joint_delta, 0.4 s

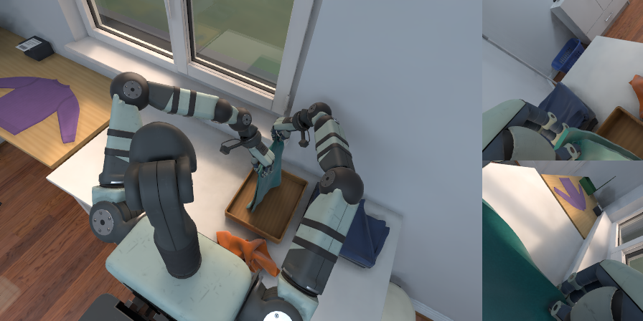R joints 120 3 36 55 -6 -57 -73, 603 11 293, 7 0 -100, 1 100 0, 0, tips 15 42 100, 19 50 106, 4 48 105, -11 42 102. L joints 136 23 47 105 13 -35 -78, 446 8 288, 1 0 -100, 0 100 0, 1, tips 16 -37 102, 18 -52 106, 6 -49 105, -11 -44 103. Torso joints 748. Base. Camera -53 -147 1028, 55 25 -80, 49 -87 7

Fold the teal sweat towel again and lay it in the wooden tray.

R487442525420515466535500t504527480i497473486m500488493r500500500 L545553468512510447476499t503467477i497530485m498513493r500500499
